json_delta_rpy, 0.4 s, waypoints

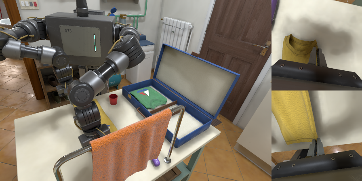R 297 -36 48, -6 9 -99, 55 -83 -11, 4. L 633 186 47, 8 20 -98, 56 -82 -12, 6. Base. Camera 1030 282 624, -84 5 -54, 1 100 7

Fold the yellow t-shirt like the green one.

{"right": {"position": {"x": 13.8, "y": -21.1, "z": -15.6}, "rotation": {"roll": 5.3, "pitch": 3.2, "yaw": 0.2}}, "left": {"position": {"x": 13.5, "y": -20.6, "z": -15.7}, "rotation": {"roll": 5.2, "pitch": 3.1, "yaw": 0.6}, "grip": 0.04}}
